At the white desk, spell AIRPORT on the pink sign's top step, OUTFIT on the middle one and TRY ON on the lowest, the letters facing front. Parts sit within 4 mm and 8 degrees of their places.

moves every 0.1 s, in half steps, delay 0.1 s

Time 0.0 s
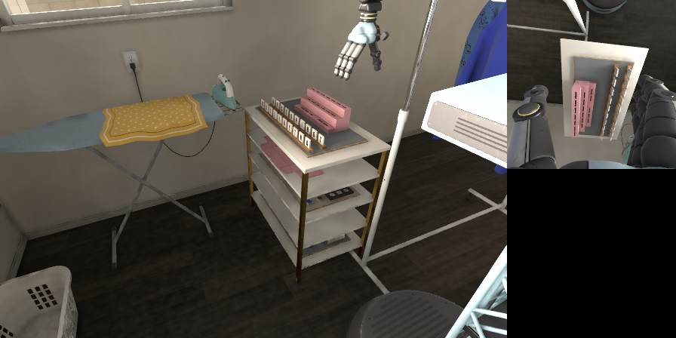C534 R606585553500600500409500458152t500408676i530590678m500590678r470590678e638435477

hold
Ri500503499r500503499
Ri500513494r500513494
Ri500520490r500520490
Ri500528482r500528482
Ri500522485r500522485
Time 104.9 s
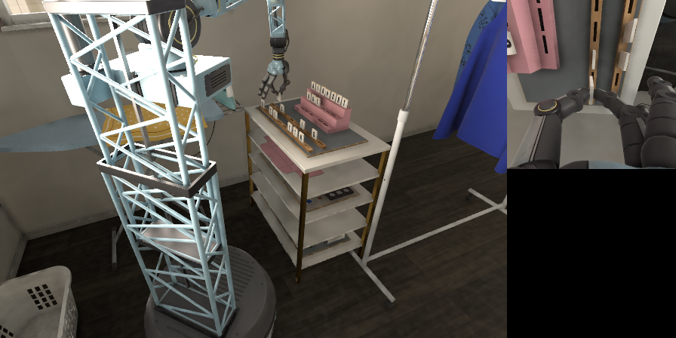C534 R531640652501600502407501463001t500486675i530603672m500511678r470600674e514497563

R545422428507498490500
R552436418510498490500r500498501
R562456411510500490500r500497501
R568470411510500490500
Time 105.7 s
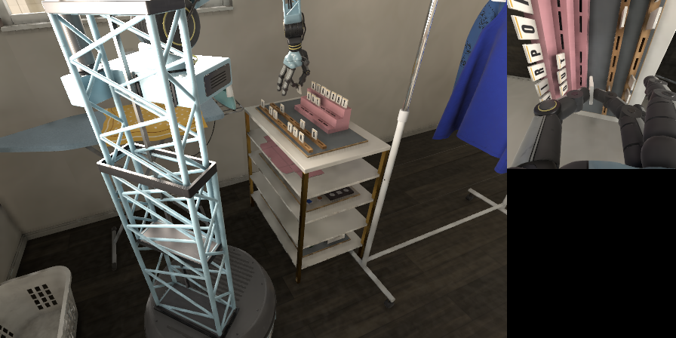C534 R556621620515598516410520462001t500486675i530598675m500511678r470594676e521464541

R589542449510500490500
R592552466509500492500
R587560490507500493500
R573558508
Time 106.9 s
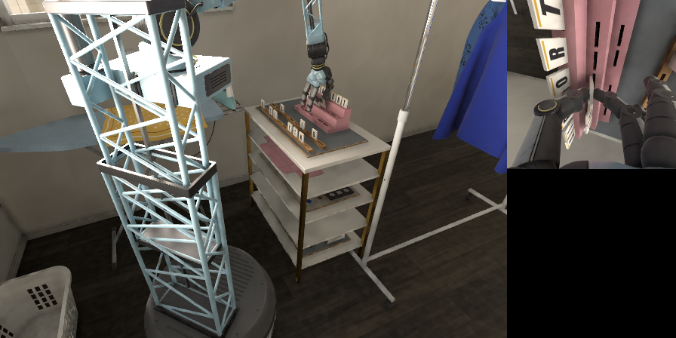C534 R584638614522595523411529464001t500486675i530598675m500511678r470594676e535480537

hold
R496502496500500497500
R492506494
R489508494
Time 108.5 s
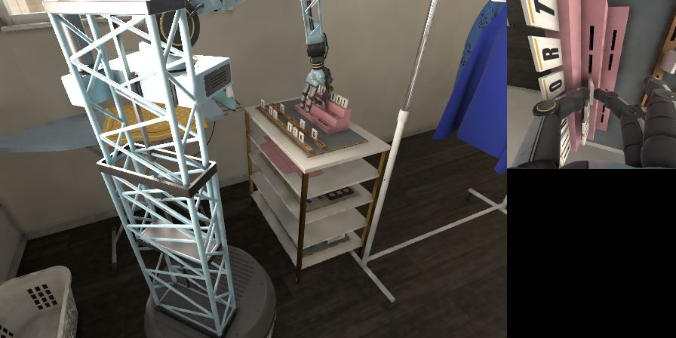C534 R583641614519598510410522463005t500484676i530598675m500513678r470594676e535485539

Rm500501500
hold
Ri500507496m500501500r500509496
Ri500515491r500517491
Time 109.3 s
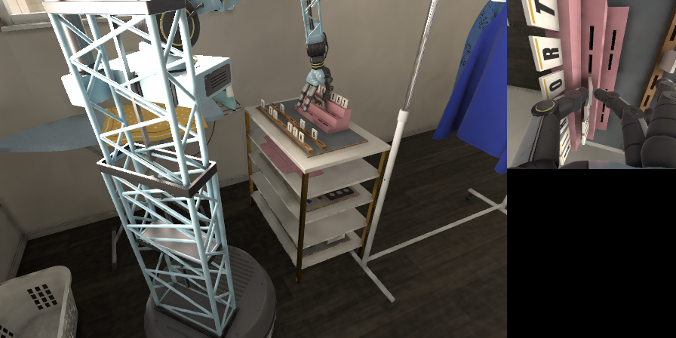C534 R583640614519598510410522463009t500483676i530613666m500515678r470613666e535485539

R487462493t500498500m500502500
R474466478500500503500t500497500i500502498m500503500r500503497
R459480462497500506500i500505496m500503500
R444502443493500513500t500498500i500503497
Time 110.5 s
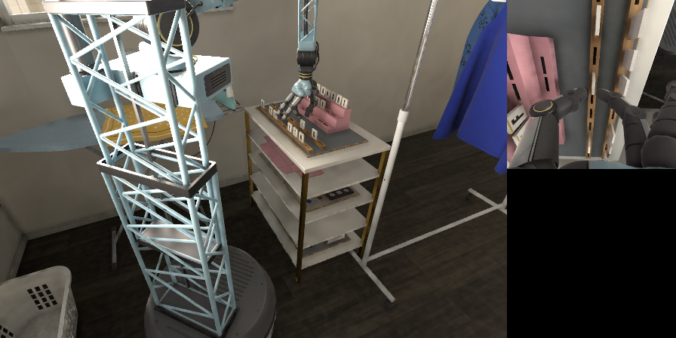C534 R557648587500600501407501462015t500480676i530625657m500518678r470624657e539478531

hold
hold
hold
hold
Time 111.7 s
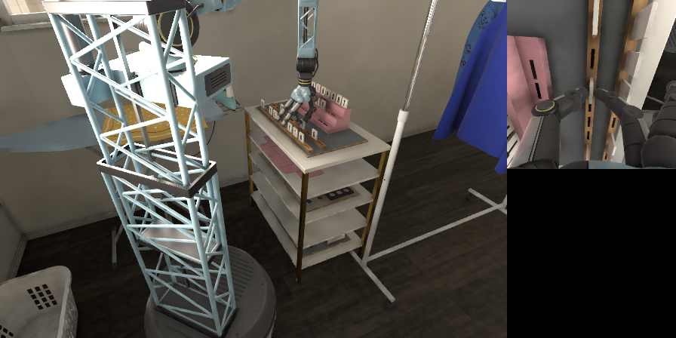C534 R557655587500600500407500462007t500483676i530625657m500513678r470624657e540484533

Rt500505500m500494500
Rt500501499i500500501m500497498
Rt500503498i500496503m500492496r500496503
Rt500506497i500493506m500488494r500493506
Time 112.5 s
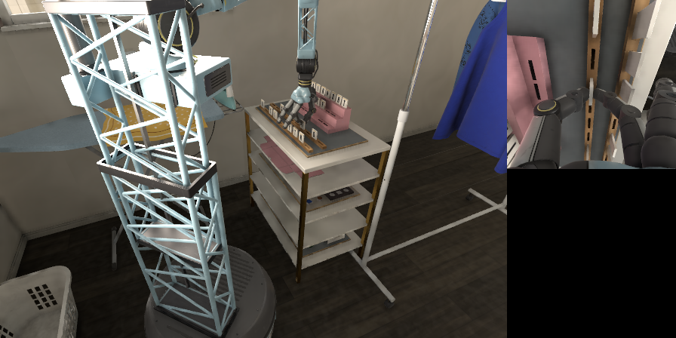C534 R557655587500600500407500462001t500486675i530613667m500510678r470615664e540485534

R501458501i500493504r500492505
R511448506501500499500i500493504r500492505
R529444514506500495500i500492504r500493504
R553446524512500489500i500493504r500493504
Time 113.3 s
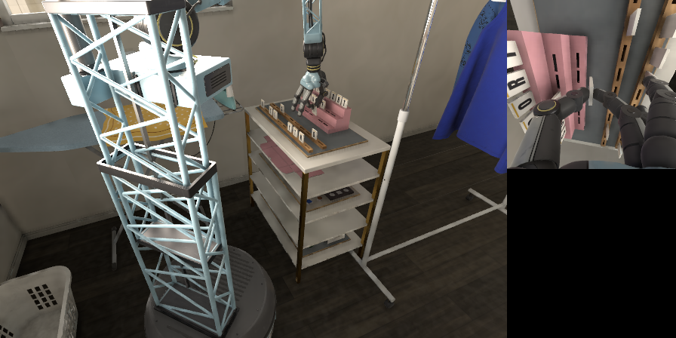C534 R573637595512598513409516462001t500486675i530597675m500510678r470598674e538473529

R578490539517498484500
R560506529512500489500
R539516518
R514518509
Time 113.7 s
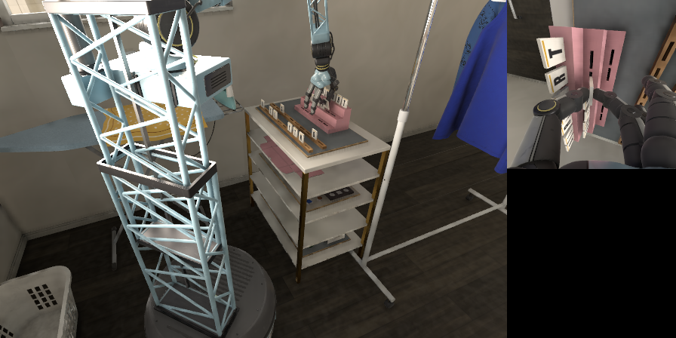C534 R586635602521595523411528464001t500486675i530596676m500510678r470596675e538474530

R504508504
hold
R500500500500500497500
hold
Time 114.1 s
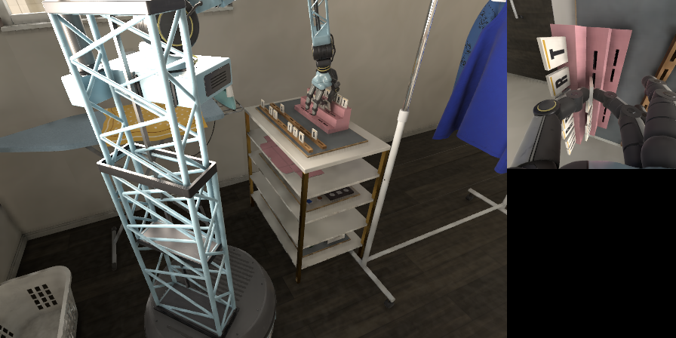C534 R588638603521595524411529464001t500486675i530596676m500510678r470595675e539477530

R500500500
R499498499
R496504496501500499500
R492508494502500496500
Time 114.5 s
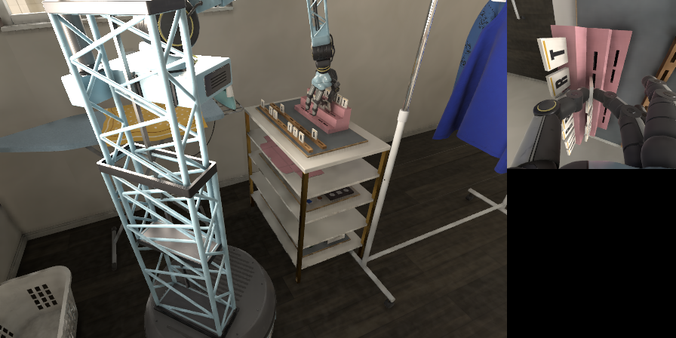C534 R589638603522594524412530464001t500486675i530596676m500510678r470595675e538477532

R490510495
R495506494
R502506490498500504500
R506506492494500508500
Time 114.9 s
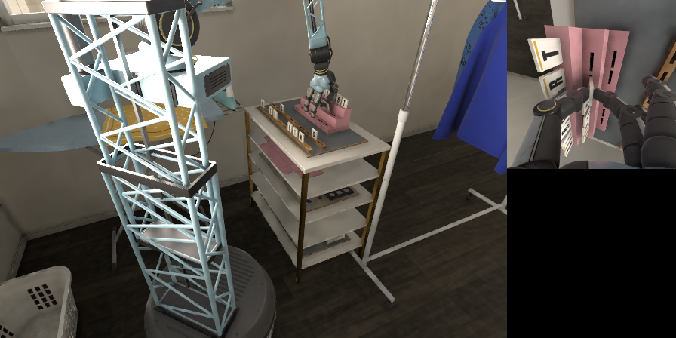C534 R587640602524594524412532464001t500486675i530596676m500510678r470595675e535476535

R511506503483504508500
R508506517474506508500t500505498i500499500m500491496
R499506517480506505500t500502500m500497499
R497502506t500499500i500501500m500501500
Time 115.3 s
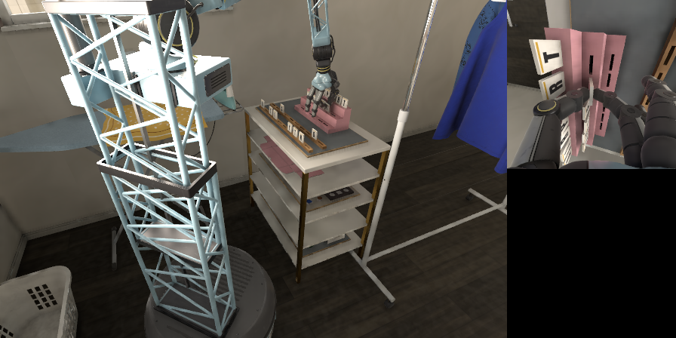C534 R588641603519597512410522463001t500486675i530595676m500510678r470595675e539481532

R497500494497500500500i500501500
R499500496t500499500m500501500
R499502501t500499500m500501500
Rt500498500m500502500
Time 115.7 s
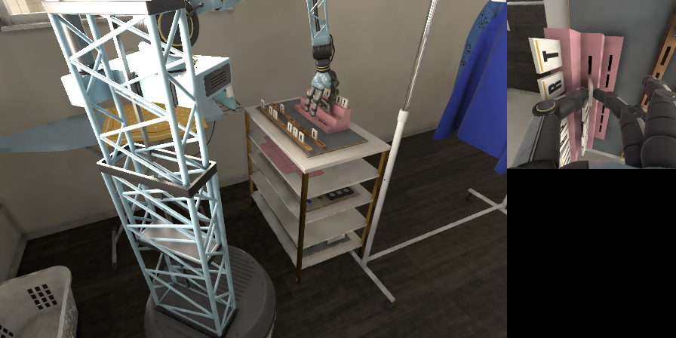C534 R588641602519598510410521463004t500484676i530596676m500512678r470595675e539483533

hold
Rt500499499
R499500501
hold
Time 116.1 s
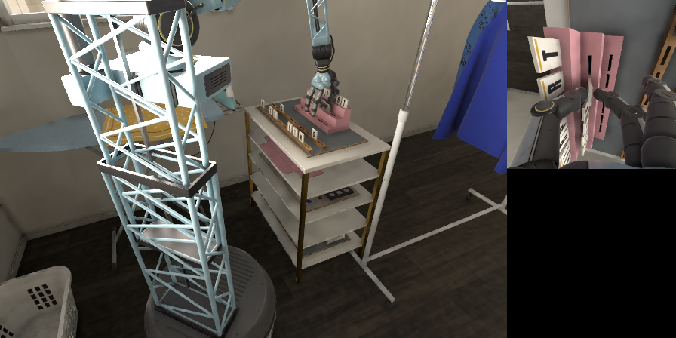C534 R588641603519598510410521463008t500482675i530596676m500513678r470595675e539483534

hold
hold
R497492500
R496484498
R492470497
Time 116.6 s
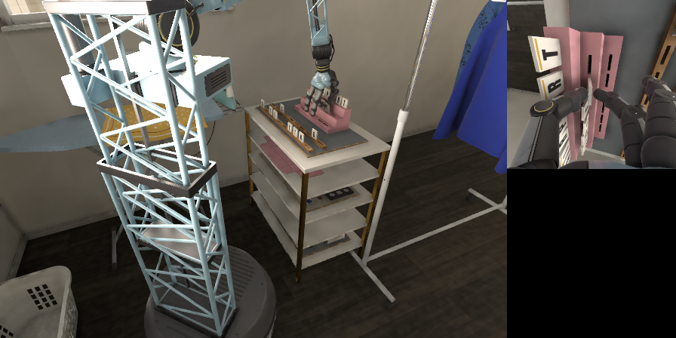C534 R588640603519598510410521463008t500482675i530596676m500513678r470595675e539482534

R486462491t500499500m500502500
R470464476t500497501i500513493m500505500r500513493
R450478459498500504500i500517490r500520489
R428496441495500510500t500498501i500517490
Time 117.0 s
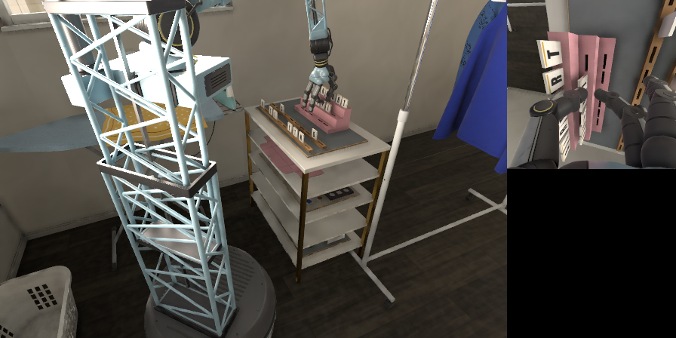C534 R583634600519598510410522463012t500481675i530602673m500516678r470601673e537475532

R417510430494502514500i500515489r500514490
R412522427491500517500i500513490r500511491
R412526427490500518500i500510492r500509493
R414532427490500518500r500506495
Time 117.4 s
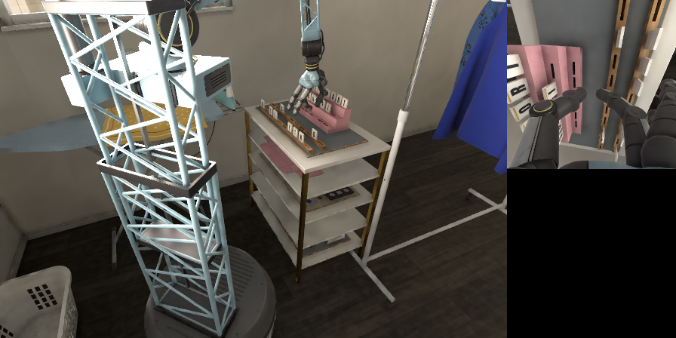C534 R567636586510599506408512462016t500479676i530620661m500518678r470620660e535468529

R414538427491500517500
R420544433493500513500i500501499
R432546443497500508500r500501499
R453542462
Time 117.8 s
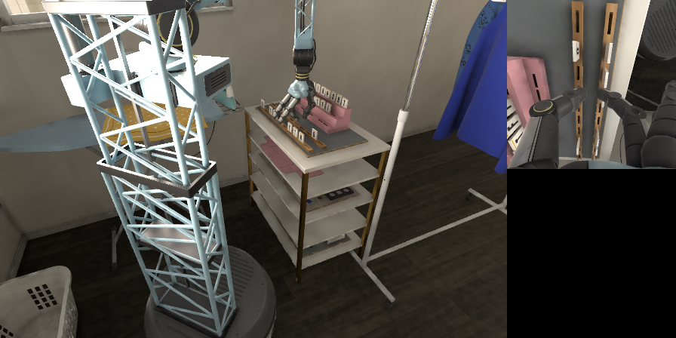C534 R551644571501600501407501462016t500479676i530624657m500518678r470624657e536468527

R475532479
R492518494
hold
hold
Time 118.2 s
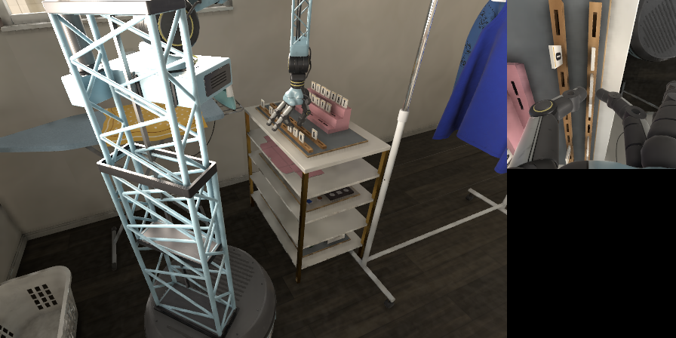C534 R546650568500600501407500462016t500479676i530625657m500518678r470625657e535471531

hold
R500510500
R500522497t500502500m500498500
R500528497t500505500m500494500
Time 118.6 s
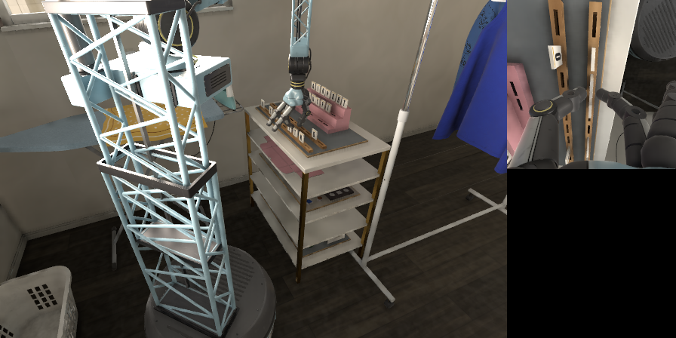C534 R546650567500600501407500462016t500479676i530625657m500518678r470625657e536472531

R500524500t500505500
R500518500t500505500m500494500
R500512500t500505500m500494500
Rt500505500m500494500
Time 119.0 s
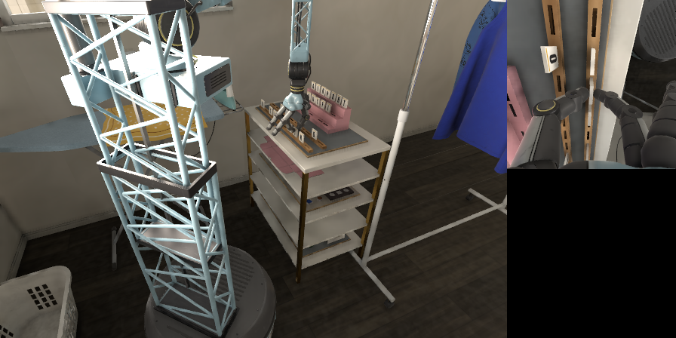C534 R546655567500600500407500462005t500484676i530625657m500512678r470625657e536476533

Rt500501499m500497498
Rt500504498i500497503m500493496r500497503
Rt500506497i500493506m500489494r500493506
Rt500507497i500493506m500488495r500493506
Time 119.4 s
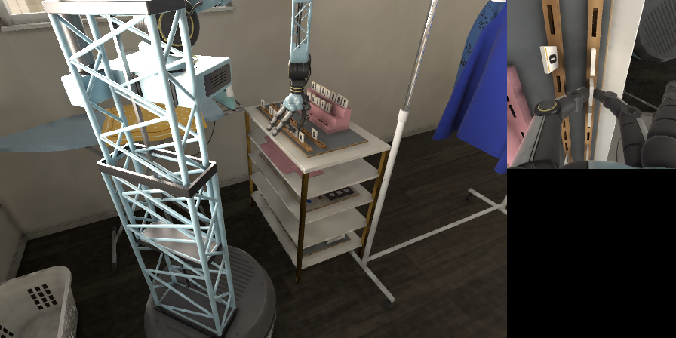C534 R546656567500600501407500462002t500486676i530624658m500511678r470624658e536476533

R500494500t500507497i500492506r500492506
R500484500i500492506r500492506
R500472500i500492506r500492506
R500458500497500500500i500492505r500492505
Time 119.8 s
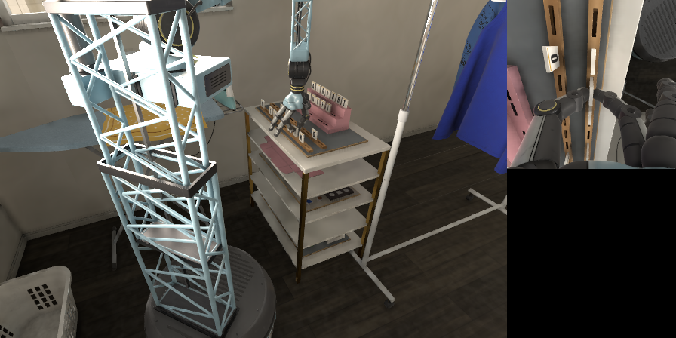C534 R546654567500600501407500462001t500486676i530614666m500510678r470614665e536475533

R514450506499500499500i500492505r500492505
R538448520503500497500i500492505r500492505e501466472
R563454532507500493500i500492505r500492505e507476472
R585458544512498489500i500493504r500492505e506482475
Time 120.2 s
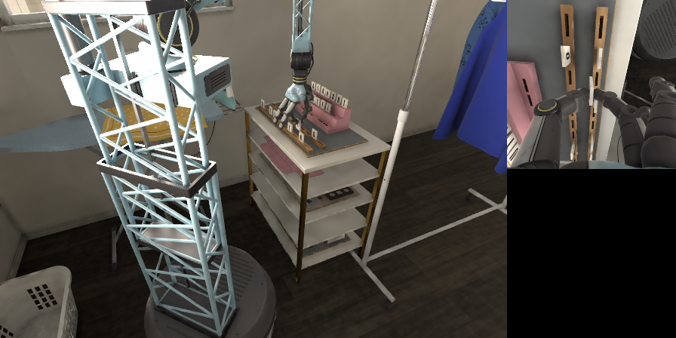C534 R549645569501600501407501462001t500486675i530606671m500511678r470606671e535468529

R595466548516498485500
R599470550519498482500
R600476548520498481500
R600480551520498481500i500498501
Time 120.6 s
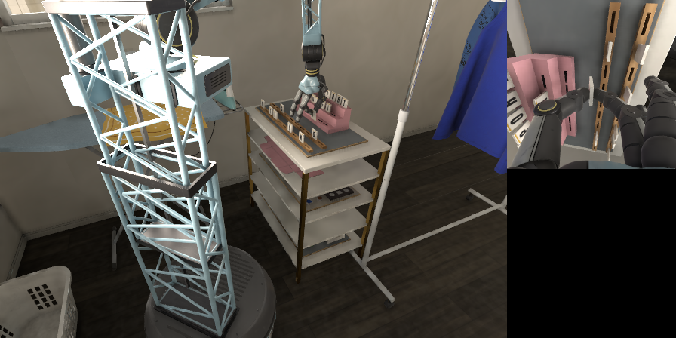C534 R569637580511599512409515462001t500486675i530599675m500510678r470598675e537466525

R598490548517498484500
R591498547513500488500
R571510537509500492500
R546516525
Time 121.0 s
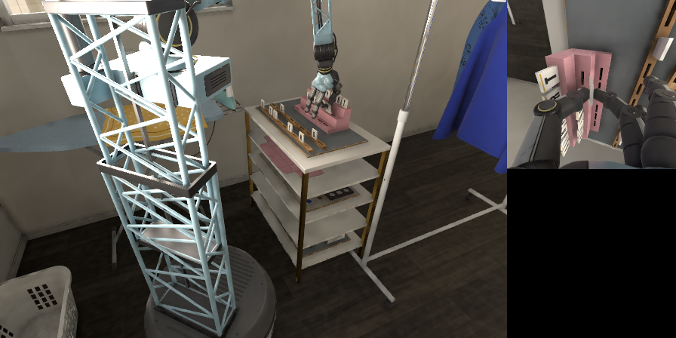C534 R588635590520595522411528464001t500486675i530598675m500510678r470598676e540470524

R521516511
R507508504
hold
R497500500501500499500
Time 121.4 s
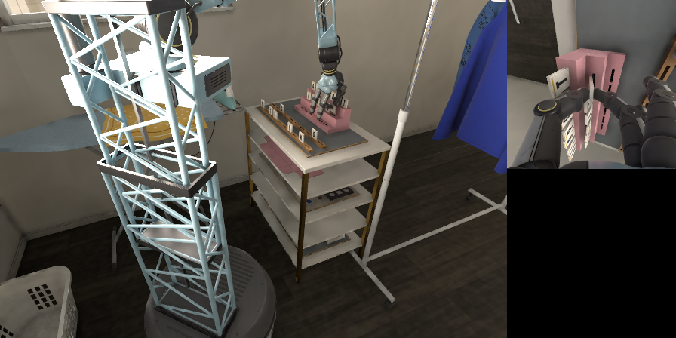C534 R593638592521595523411529464001t500486675i530598675m500510678r470598676e543475523

R497500500
hold
hold
R497504497
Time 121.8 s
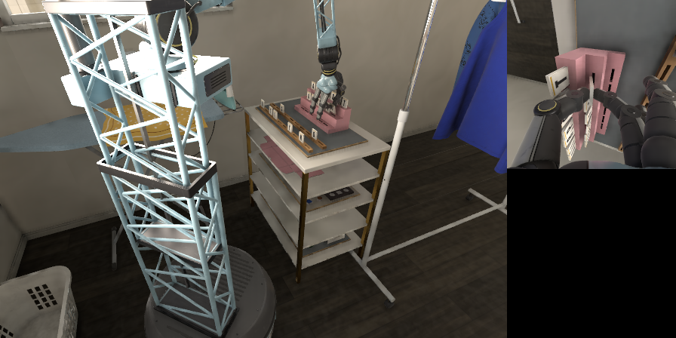C534 R593638592522595524412530464001t500486675i530598675m500510678r470598676e542475524

R495508494500500497500
R492510494
R493508496
R500508492498500504500
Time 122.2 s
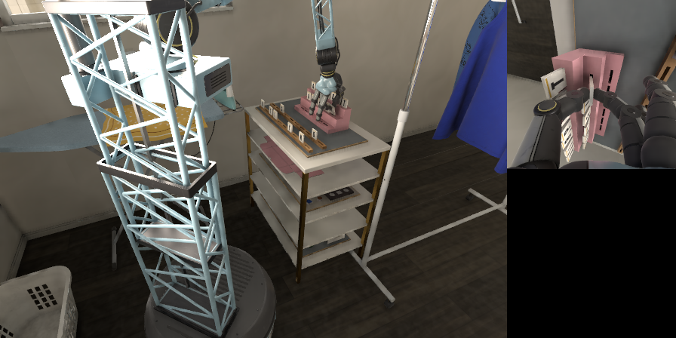C534 R592639591523594524412531464001t500486675i530598675m500510678r470598676e540475527

R506506489496500507500
R511506500486504508500
R508506517476506506500t500505498i500499500m500491496
R498504521479504504500t500502499m500497499
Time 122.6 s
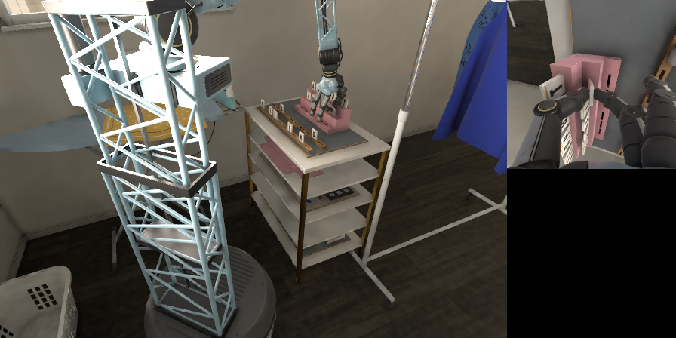C534 R593641590520596520411526464001t500486675i530598675m500511678r470598676e544478523

R494502508t500499500i500501500m500501500
Ri500501500
R499500496t500499500m500501500
Rt500499500m500501500
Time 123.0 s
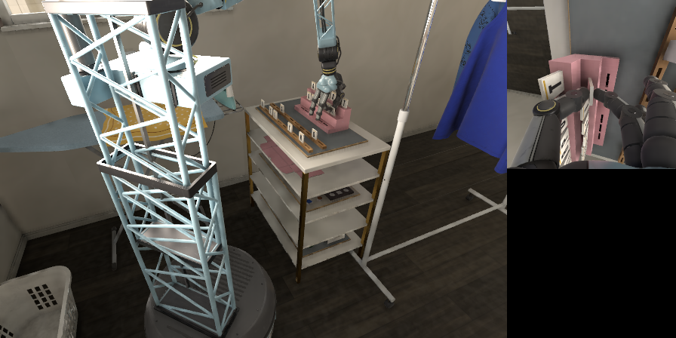C534 R592641592519598511410522463004t500485676i530598675m500512678r470598676e543480526

Rt500498500m500502500
hold
hold
R497492500t500499499
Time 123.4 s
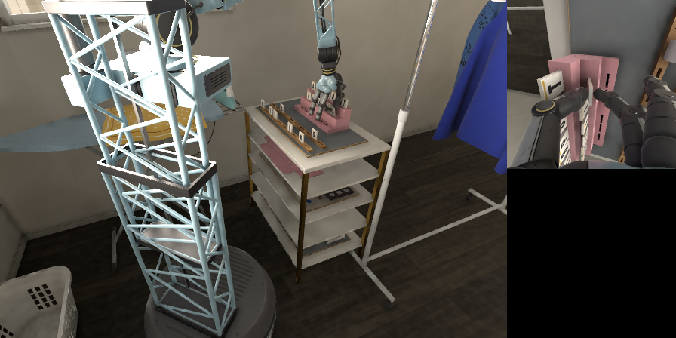C534 R592641592519598511410522463008t500482676i530598676m500513678r470598676e543480526

R496482498
R494468497t500500499
R486462500t500499500m500502500
R457472516t500497501i500513492m500504500r500513492
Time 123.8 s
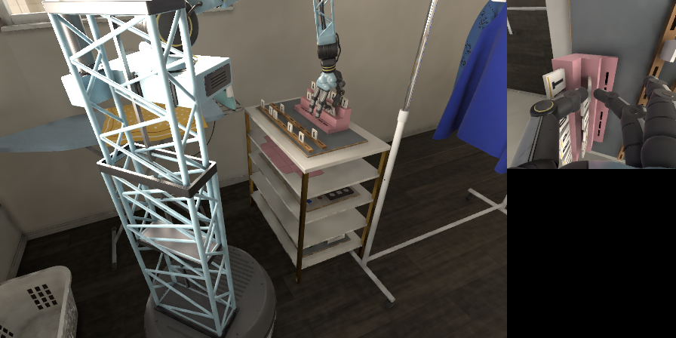C534 R591637591519598511410522463008t500482675i530598676m500514678r470598676e542478526

R427486539499500501500t500498501i500515491m500504500r500520487
R402502556497500506500i500516490r500520487
R399506565494502508500t500499500i500515489r500515489
R399512562494502511500i500512490m500501500r500509493
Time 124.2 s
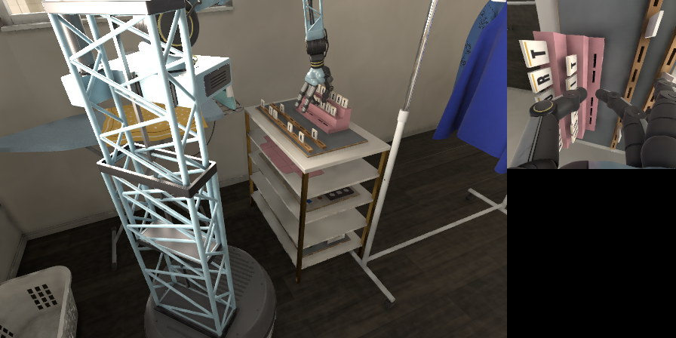C534 R579635598518598510409520463014t500480676i530611668m500517678r470615665e536473531

R398514563493500513500i500509492r500505496
R398516563493500513500r500504496
R398516566493500513500i500503498
R399518565494500511500
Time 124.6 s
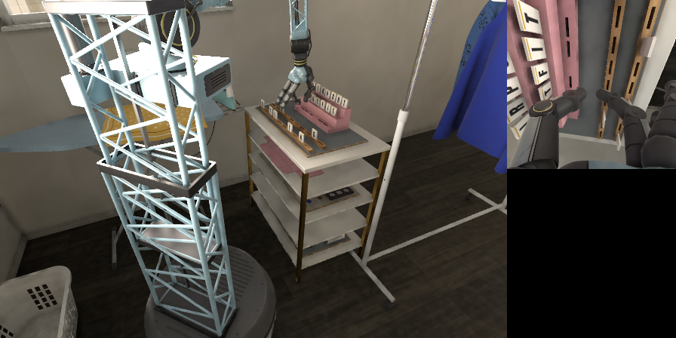C534 R556638612509599505408510463015t500480676i530624657m500518678r470623658e530476540

R399520565494500511500
R399524562495500510500
R402524562497500508500
R405530557
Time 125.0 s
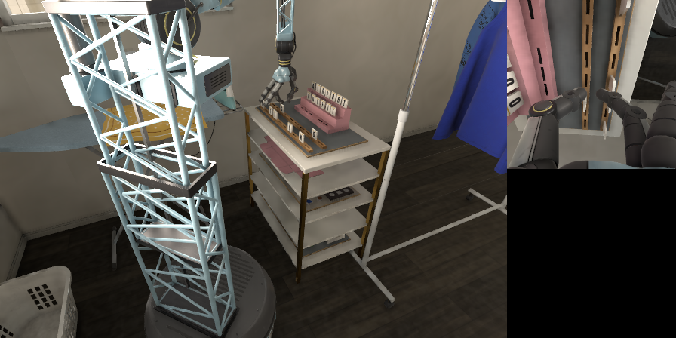C534 R535642624502600501407502462015t500480676i530625657m500518678r470625657e524482550

R416532551500500503500
R440532535
R470524520
R490516507
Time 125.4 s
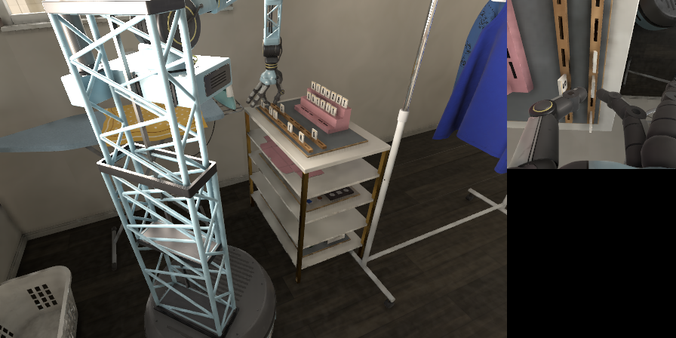C534 R520648633500600500407500463015t500480676i530625657m500518678r470625657e516489559

hold
hold
hold
hold
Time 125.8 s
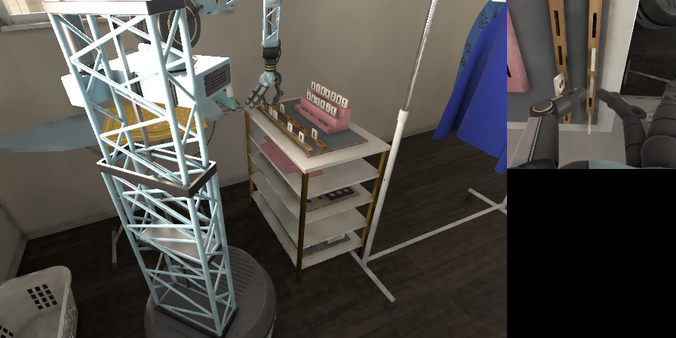C534 R519650634500600500407500463015t500480676i530625657m500518678r470625657e515491560

hold
R500512500
R500522500t500501500m500498500
R499530499t500504500m500495500
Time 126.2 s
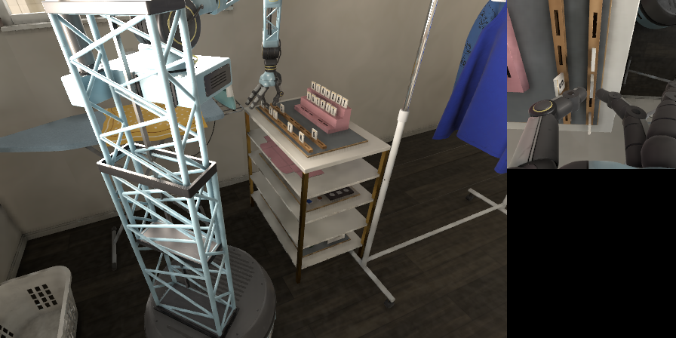C534 R519651633500600500407500462015t500480676i530625657m500518678r470625657e515491560

R500526500m500495500
R499518499t500504500m500495500
R500508500t500504500m500494500
Rt500504500m500495500
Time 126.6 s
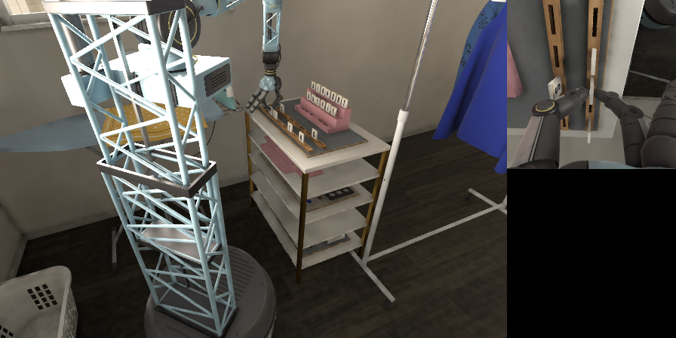C534 R519655634500600500407500462006t500483676i530625657m500513678r470625657e515495562

R500502500t500504501m500494500
Rt500500499i500499501m500498499r500498502
Rt500500499i500498502r500497503
Rr500496504
